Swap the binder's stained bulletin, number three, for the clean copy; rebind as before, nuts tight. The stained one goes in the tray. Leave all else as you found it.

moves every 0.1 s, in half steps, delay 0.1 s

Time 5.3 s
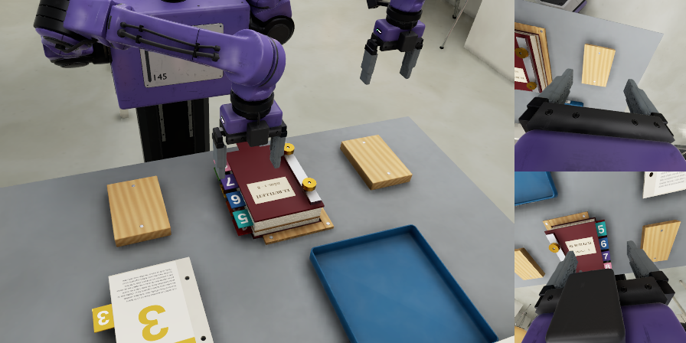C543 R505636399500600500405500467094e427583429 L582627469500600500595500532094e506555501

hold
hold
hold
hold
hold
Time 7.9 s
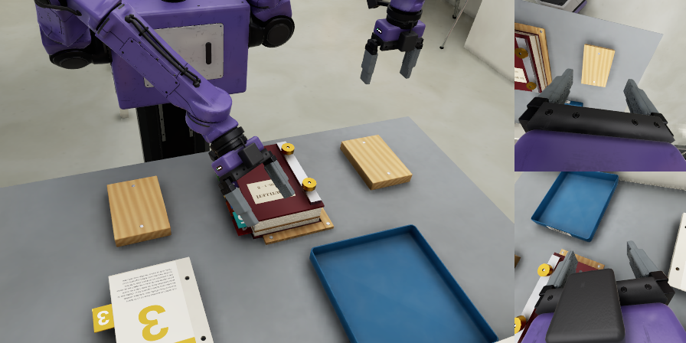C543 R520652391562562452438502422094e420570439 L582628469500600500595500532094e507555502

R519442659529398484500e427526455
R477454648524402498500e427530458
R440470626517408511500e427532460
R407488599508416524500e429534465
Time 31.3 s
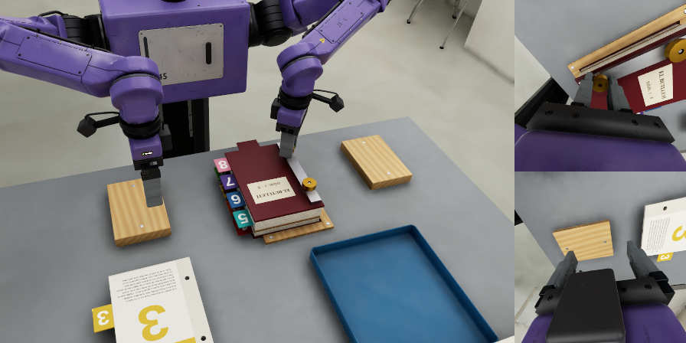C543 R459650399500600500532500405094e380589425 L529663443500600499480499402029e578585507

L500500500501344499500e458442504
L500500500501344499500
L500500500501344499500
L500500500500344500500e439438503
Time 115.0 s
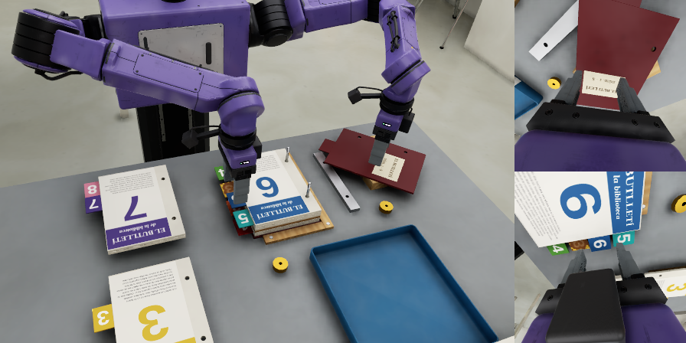C543 R500664411500600500532500405058e418591422 L583665446500600500544500590064e589607530

R501526501
R503536503
R501538501
R501532501
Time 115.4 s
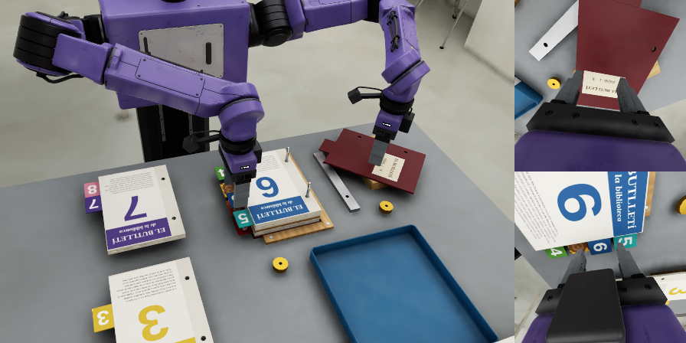C543 R500668411500600500532500405058e419592421 L583665446500600500544500590064e589607530

R500526500
R500518500
hold
hold
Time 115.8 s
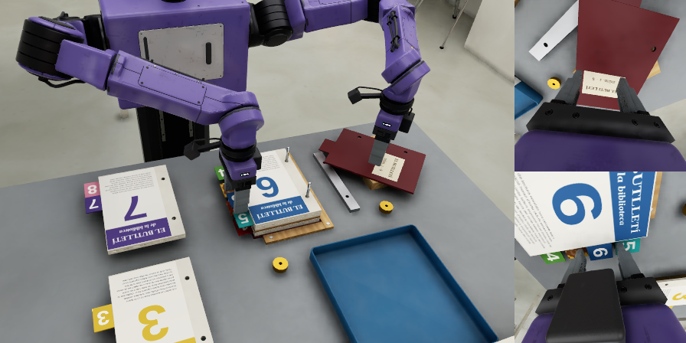C543 R500671411500600500532500405058e420593421 L583665446500600500544500590064e589607530

hold
R499500501499500499460
R500500500499500499460
R500500500500500500460
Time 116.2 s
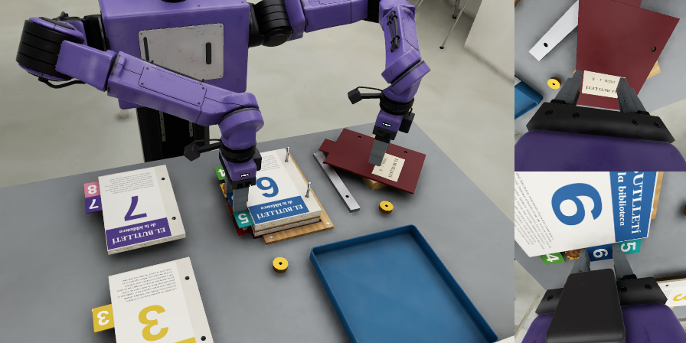C543 R500672411500600500532500405043e420594421 L583665446500600500544500590064e589607530

R500500500500500500490
R500496500500500500490e497504497
R500482500500500500490e494496500
R500462500e493488504
R500442500e492476509
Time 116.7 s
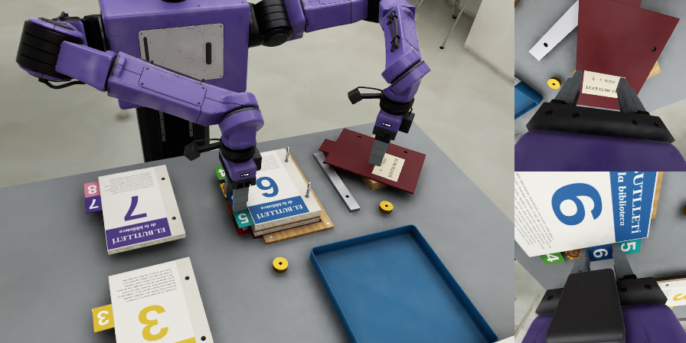C543 R500671411500600500532500405043e420594420 L583665446500600500544500590064e589607530

R499432501e489472512
R499434501e492474511
R500446500e493480510
R500464500
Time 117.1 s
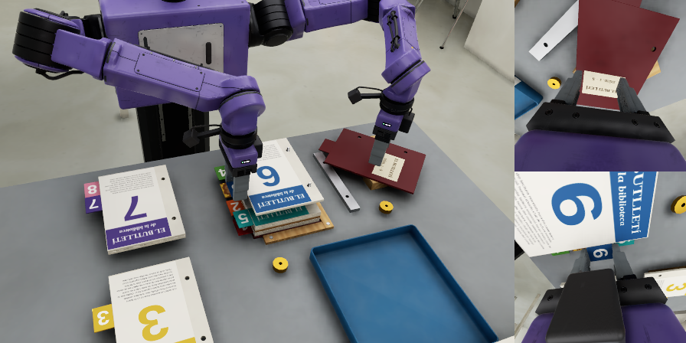C543 R500662411500600500533500405043e419590422 L583665446500600500544500590064e589607530

hold
hold
hold
hold
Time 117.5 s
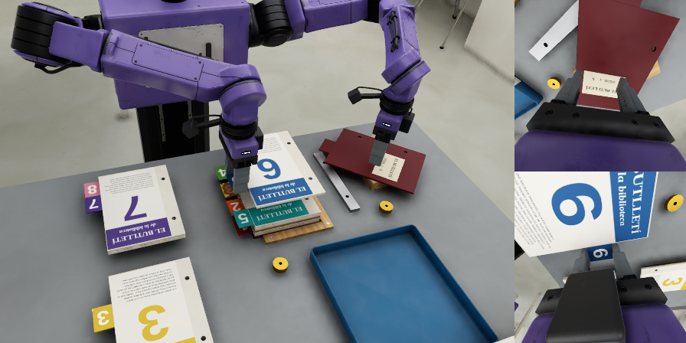C543 R500658411500600500532500405043e418588423 L583665446500600500544500590064e589607530

R483498495
R462498491
R426500479
R395502471e399498486
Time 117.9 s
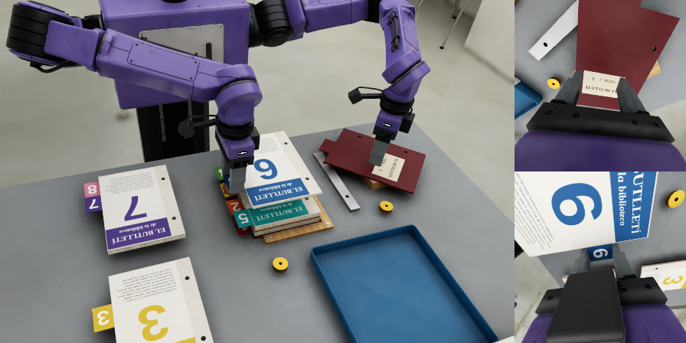C543 R497658410500600500533500405043e416588423 L583665446500600500544500590064e589607530

R373506464e378504488
R362508464e368510493
R358510463e366514501
R356510462e366520510
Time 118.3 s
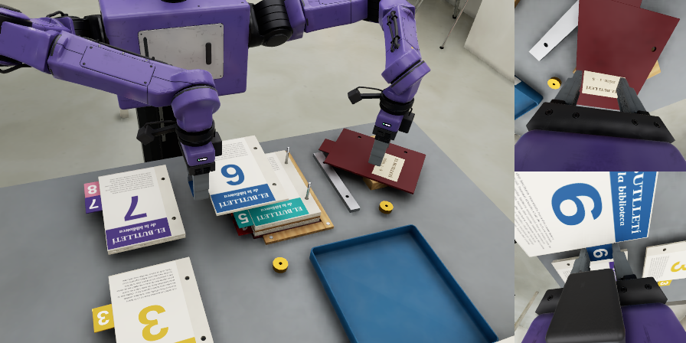C543 R478659405500600500533500405043e400588421 L583665446500600500544500590064e589607530

R356510462e366526518
R356510462e372530527
R356510462e373536534
R358510463e382540539
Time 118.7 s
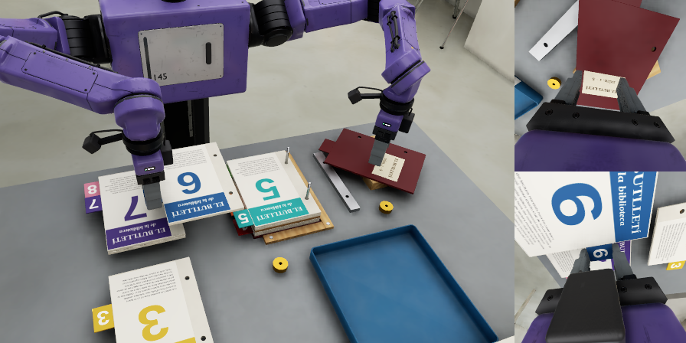C543 R456660400500600500533500405043e379591423 L583665446500600500544500590064e589607530

R368512467e390544542
R382518470
R412534476500500500500
R440550484
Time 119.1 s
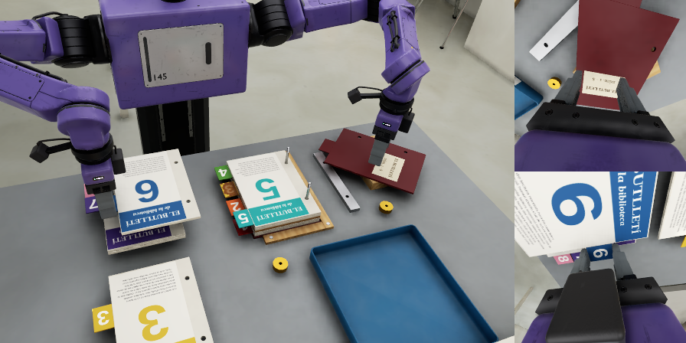C543 R436663395500600500533500405043e362598430 L583665446500600500544500590064e589607530

R469552492
R486544497
R494526500
R497514500500500500515
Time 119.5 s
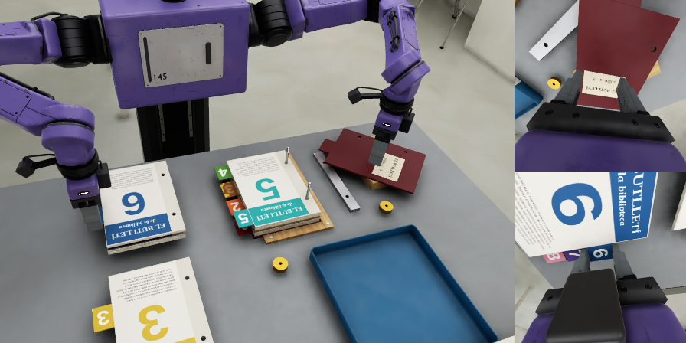C543 R431670393500600500533500405043e357602432 L583665446500600500544500590064e589607530

hold
hold
hold
hold
hold
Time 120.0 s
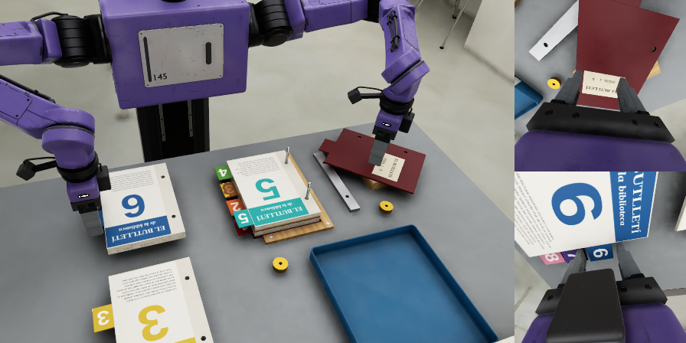C543 R431671393500600500532500405058e357603431 L583665446500600500544500590064e589607530

R503478500
R511458500
R538450504
R568458507e550466476
R602470512e581462462
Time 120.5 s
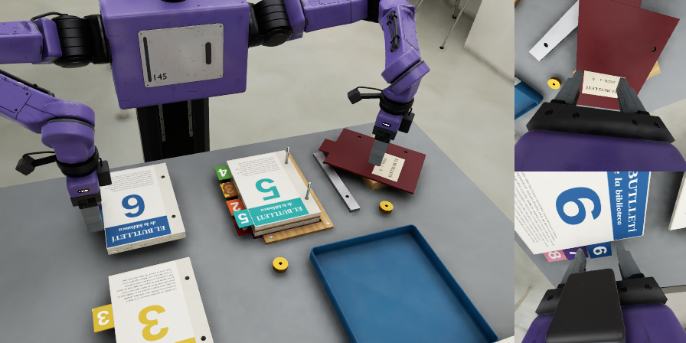C543 R432667393500600500532500405058e358601431 L583665446500600500544500590064e589607530

R628480512e605462454
R645486514e622464454
R652488515e632468461
R655488518e637474468
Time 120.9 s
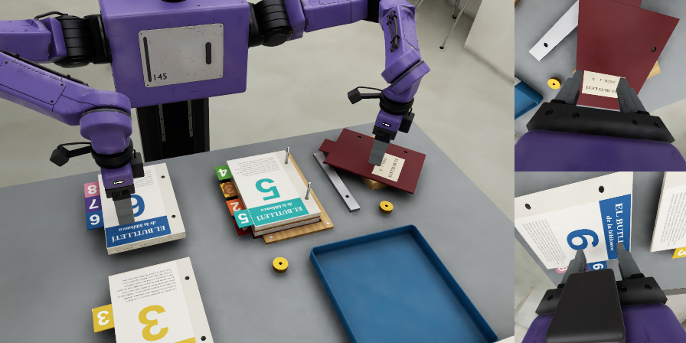C543 R449663394499600500532500405058e372595425 L583665446500600500544500590064e589607530

R656488517e640482476
R656488517e643488485
R656490517e643498493
R650490517
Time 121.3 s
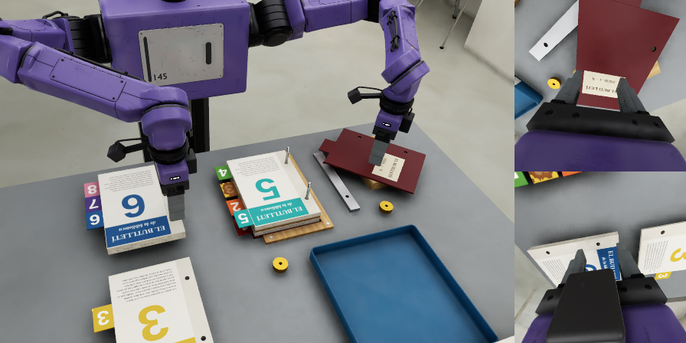C543 R473661396499600500532500405058e394591420 L583665446500600500544500590064e589607530

R643492516
R623502513
R601514511
R567528506
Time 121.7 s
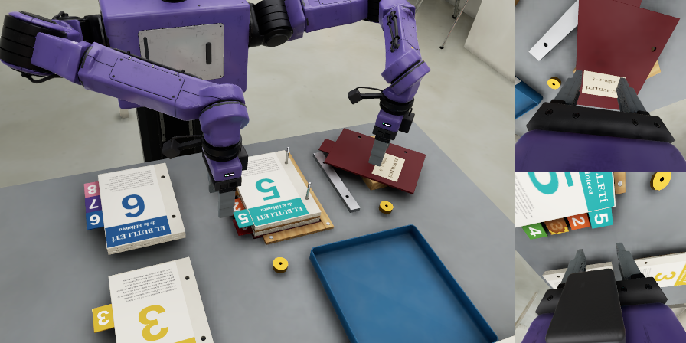C543 R495660398499600500532500405058e416592420 L583665446500600500544500590064e589607530

R537536502e534526499
R514530500
hold
hold
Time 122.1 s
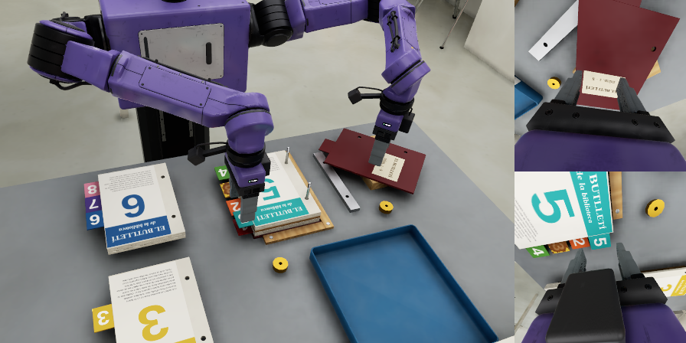C543 R504664399500600500532500405058e424595421 L583665446500600500544500590064e589607530

hold
hold
R500500500
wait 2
R501512501
R501526501
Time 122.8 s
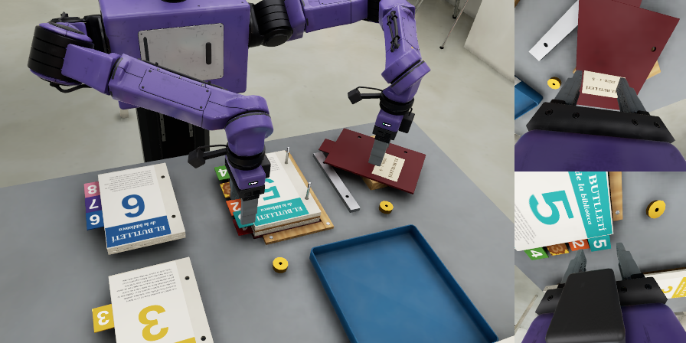C543 R504665399500600500532500405058e424596421 L583665446500600500544500590064e589607530

R501536501 L500500500
R501538501
R501534501
R501528501
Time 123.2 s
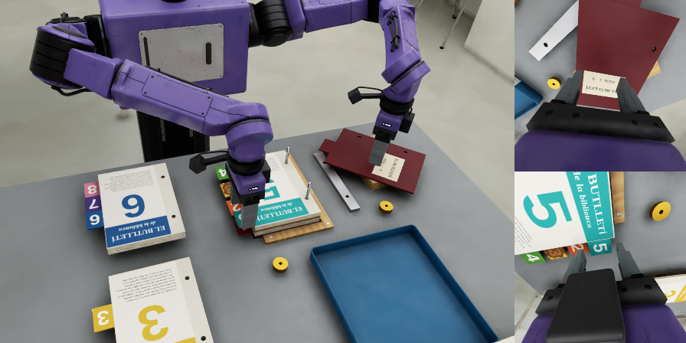C543 R504670399500600500533500405058e424597420 L583665446500600500544500590064e589607530

R500518500
hold
hold
hold
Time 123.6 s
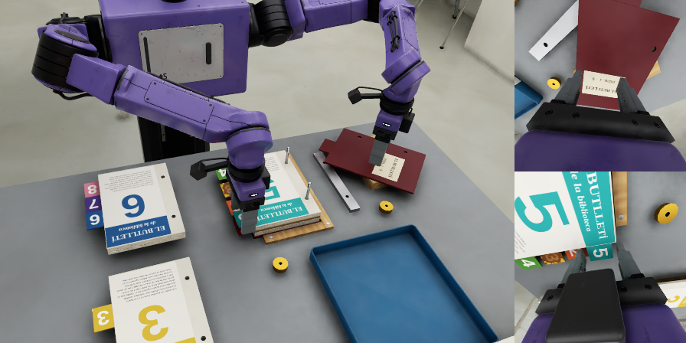C543 R504673399500600500532500405058e425599420 L583665446500600500544500590064e589607530

R500500500500500500460
R500500500500500500460
R500500500500500500460
R500500500500500500490
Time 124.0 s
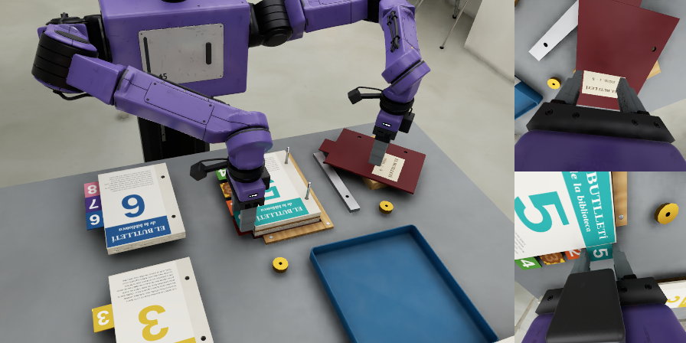C543 R504673399500600500532500405043e425599420 L583665446500600500544500590064e589607530

R500496500500500500490
R500478500500500500490
R500458500e494486503
R500436500e492478506
R499424501
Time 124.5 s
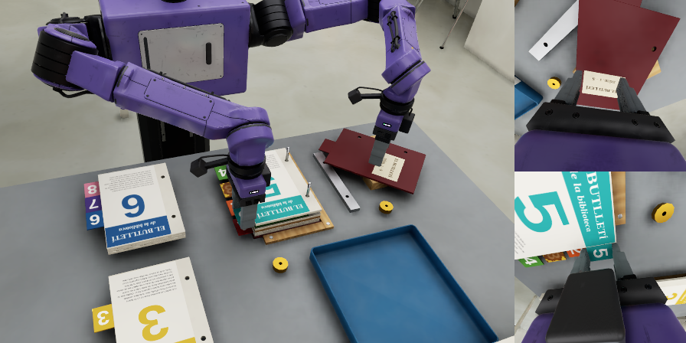C543 R504670399500600499533499405043e425598420 L583665446500600500544500590064e589607530

R499428501
R500440500
R500462500
hold
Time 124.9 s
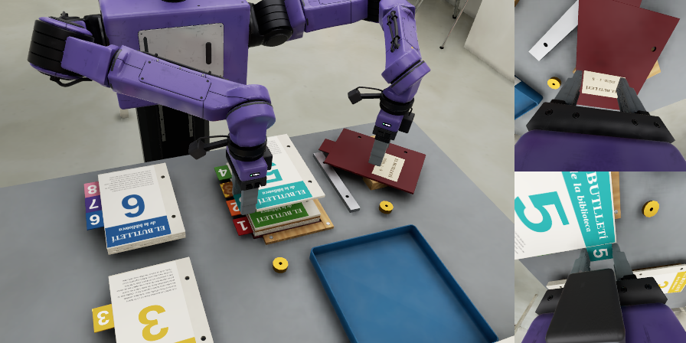C543 R504660399500600499533499405043e424594422 L583665446500600500544500590064e589607530

hold
R499496501
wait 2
R500498500501502499500
hold
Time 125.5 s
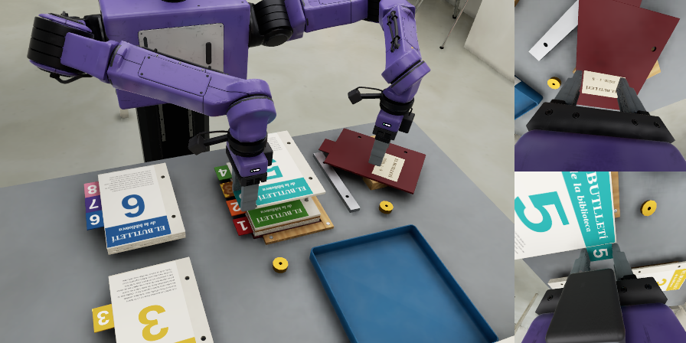C543 R504658399500600499533499405043e424592422 L583665446500600500544500590064e589607530

hold
R500500500501500499500
R497500500
R483498497
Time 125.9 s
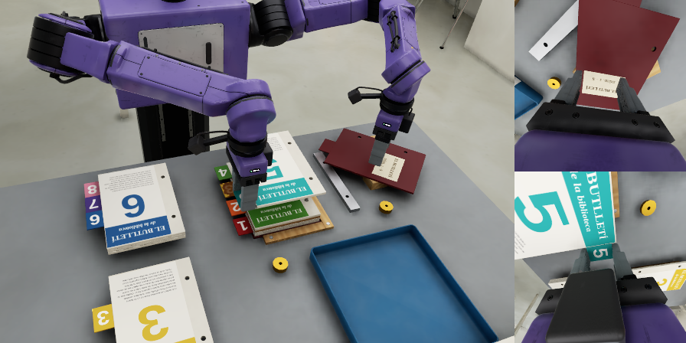C543 R504658399500600499532499405043e424592422 L583665446500600500544500590064e589607530

R462498491
R426498482e430494483
R395500471e402494481
R372502466e381496482
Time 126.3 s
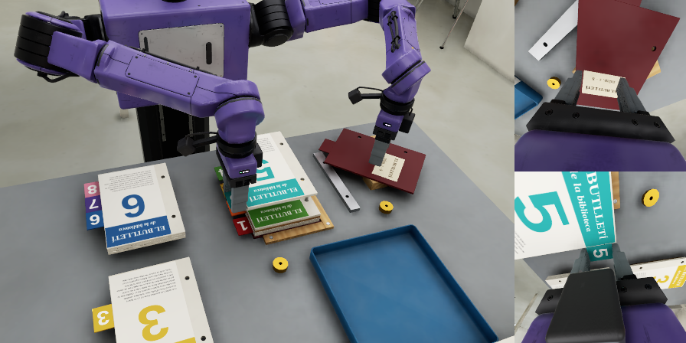C543 R498658398500600499532499405043e419592421 L583665446500600500544500590064e589607530

R362504464e375500488
R358506463e374504495
R358506463e373510502
R356506462e377514509
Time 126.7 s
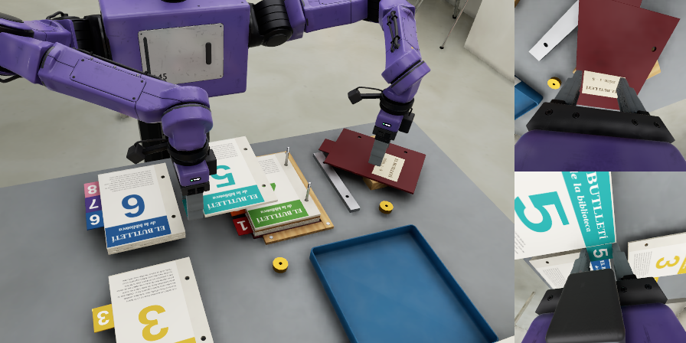C543 R477659392501600499532499405043e400591419 L583665446500600500544500590064e589607530

R356506462e379520516
R356506462e384524522
R358508463e387528528
R368510464e400530529
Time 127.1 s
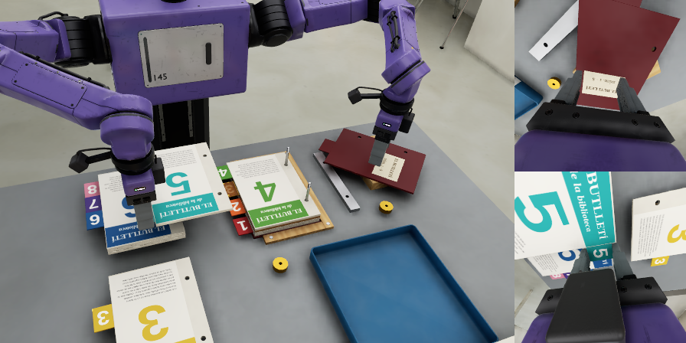C543 R455660386501600499532499405043e381594422 L583665446500600500544500590064e589607530

R382516470e416532527
R412532476
R440548484
R467552491501500501500
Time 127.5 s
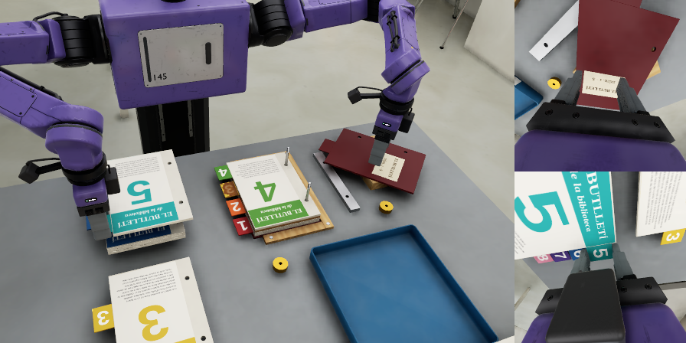C543 R437663382501600499532499405043e367598426 L583665446500600500544500590064e589607530

R484542496
R494526500
R497514500500500500515
hold
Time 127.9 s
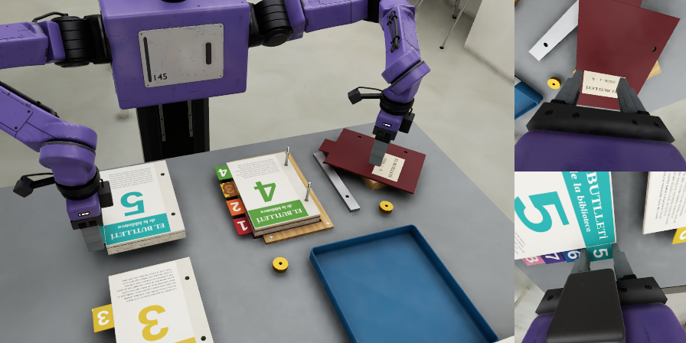C543 R435669381500600500532500405043e365602426 L583665446500600500544500590064e589607530

hold
hold
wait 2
R503480503
R507460507
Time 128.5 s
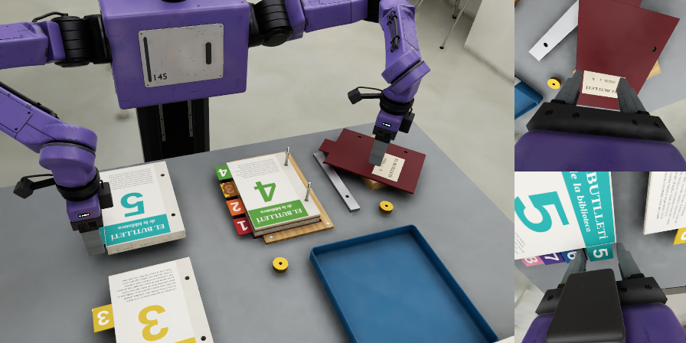C543 R434670381500600500532500405058e365602426 L583665446500600500544500590064e589607530

R523454522
R542460540
R565474562e528476494
R584484580e541474489
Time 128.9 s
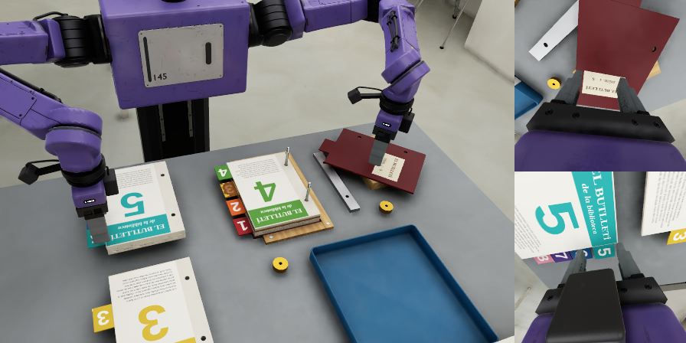C543 R438663385500600499532499405058e366599427 L583665446500600500544500590064e589607530

R595490592e552470486
R601494600e565466485
R602496601e572464486
R604496603e580464489
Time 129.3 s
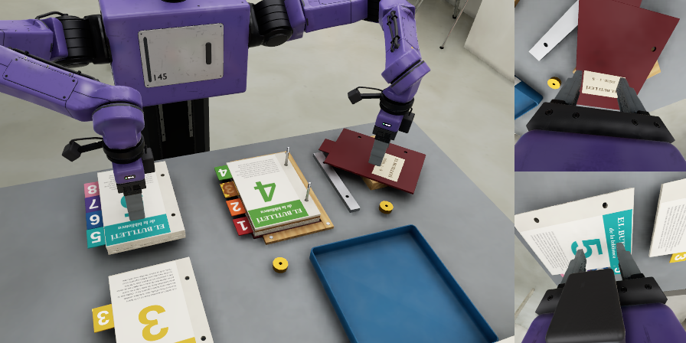C543 R453662398500600499532499405058e373594425 L583665446500600500544500590064e589607530

R604496603e586464491
R604496603e595466494
R604496603e599468498
R602496601e603470502
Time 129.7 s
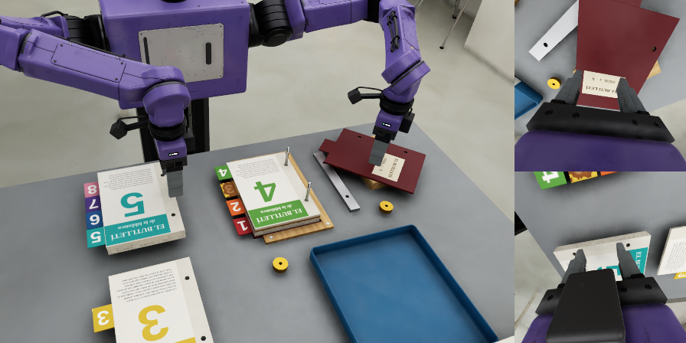C543 R469661414500600499532500405058e386588423 L583665446500600500544500590064e589607530

R599496596e603474508
R594498590e599478512
R581508578e588488512
R563520561e572498509
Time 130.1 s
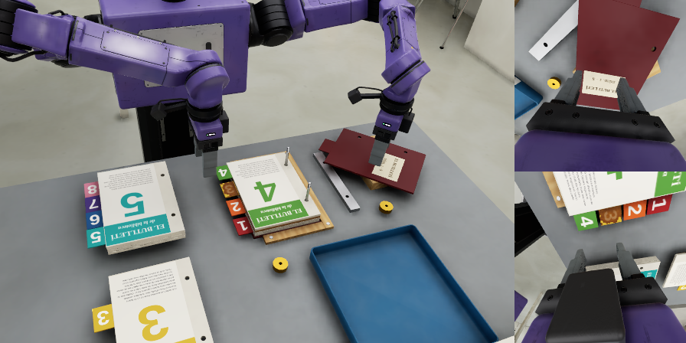C543 R485661428499600500532500405058e402584423 L583665446500600500544500590064e589607530

R542532540e551508502
R522536521
R509528508
hold
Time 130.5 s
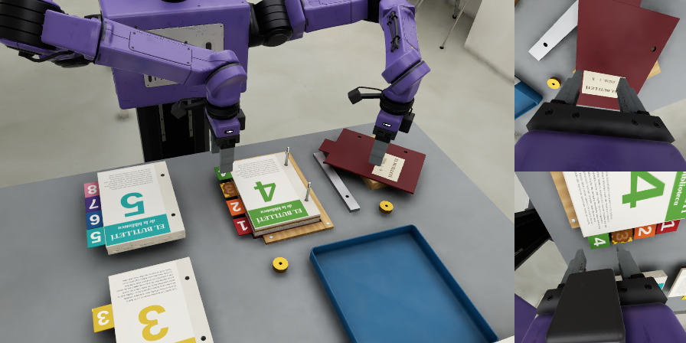C543 R492665434500600500532500405058e412584424 L583665446500600500544500590064e589607530

hold
hold
R500502500
hold
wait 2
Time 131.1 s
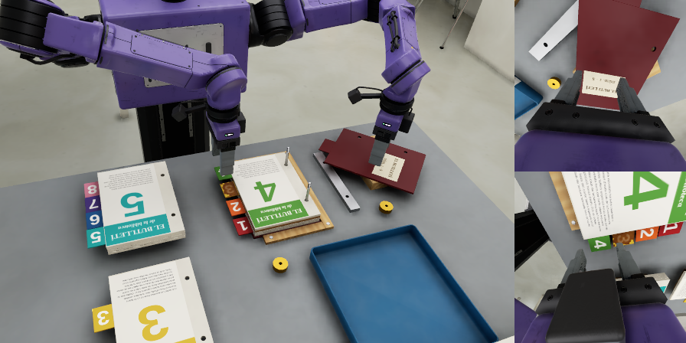C543 R492667435500600500532500405058e413585424 L583665446500600500544500590064e589607530

R500512500
R501524501
R501536501
R501538501
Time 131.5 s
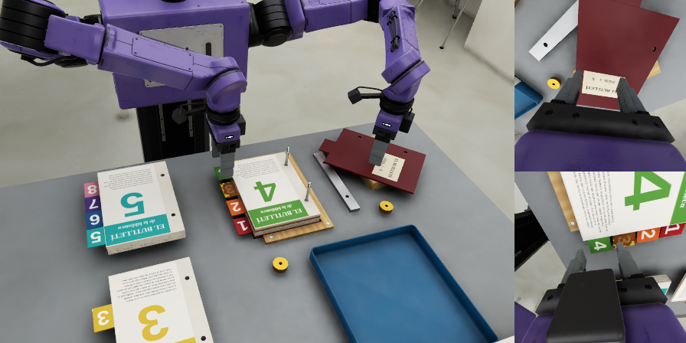C543 R492669435500600500532500405058e413585424 L583665446500600500544500590064e589607530

R500534500
R499528501
hold
hold
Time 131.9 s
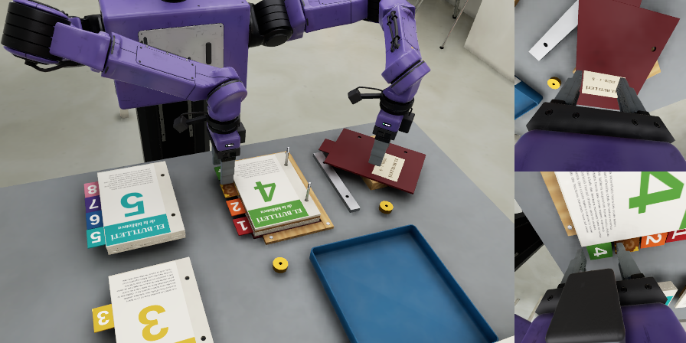C543 R492674435500600500532500405058e415587423 L583665446500600500544500590064e589607530

hold
hold
R500500500500500500460
R500500500500500500460
R500500500500500500460
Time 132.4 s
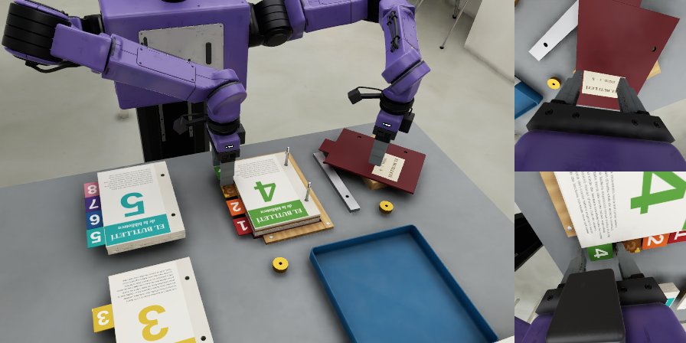C543 R492675435500600500532500405057e415588423 L583665446500600500544500590064e589607530

R500500500500500500490
R500498500500500500490
R500484500500500500490e493500499
R500468500
R500450500
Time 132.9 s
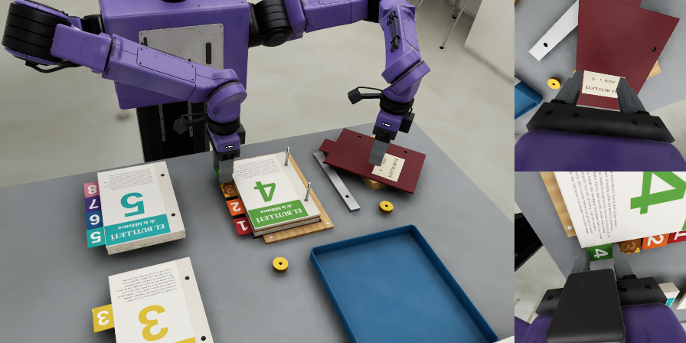C543 R492675435500600500532500405043e415588423 L583665446500600500544500590064e589607530

R500440500
R500434500
R500434500
R500442500
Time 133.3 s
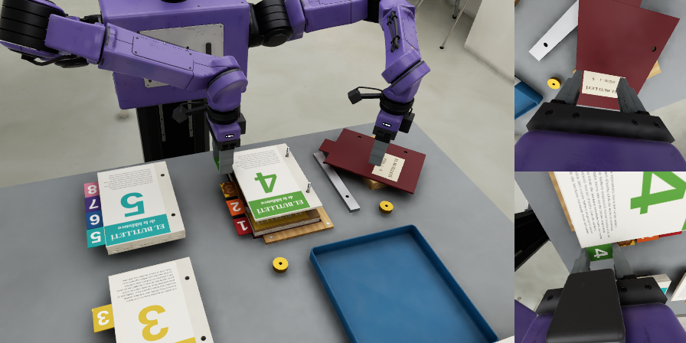C543 R492666435500600500532500405043e413585424 L583665446500600500544500590064e589607530

R500454500
R500470500
Re496500499
hold
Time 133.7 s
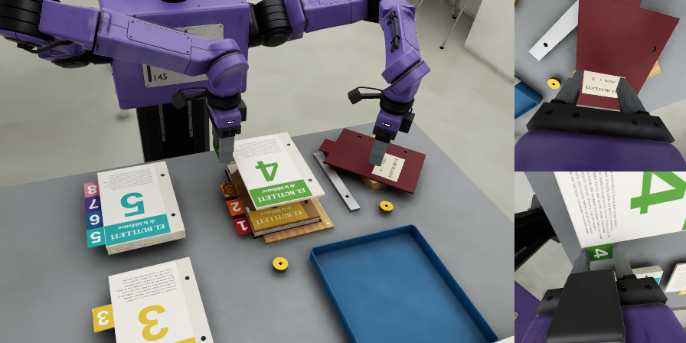C543 R492659435500600500532500405043e412581426 L583665446500600500544500590064e589607530

hold
hold
hold
R483498495 L493480499500506500500
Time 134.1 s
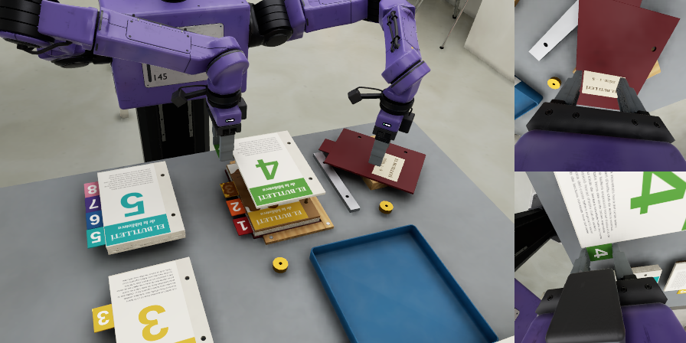C543 R492658435500600500532500405043e411581426 L583665446500600500544500590064e589607530

R462496488 L480464495500516500500
R426498479 L450460485500538500500e497482483
R395500471 L419470478500560500500
R372502466e368514498 L392482471500582500500
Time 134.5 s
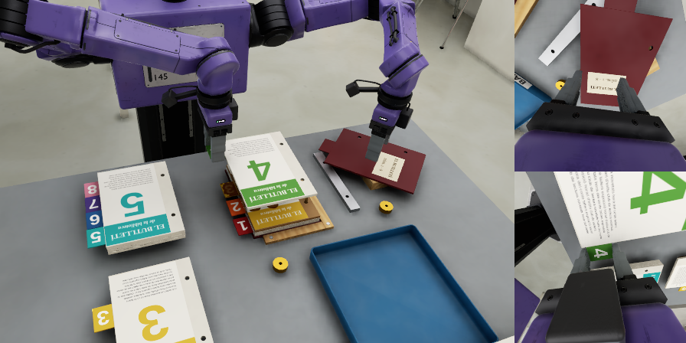C543 R485658433500600500532500405043e406581425 L579661445500600500554500584064e589606529

R364502463e357522504 L375490466500596500497
R358504463e352532513 L366492463499602501500
R356502462e349538524 L362494462499606501500
R355502463e348548537 L361494463500606503500
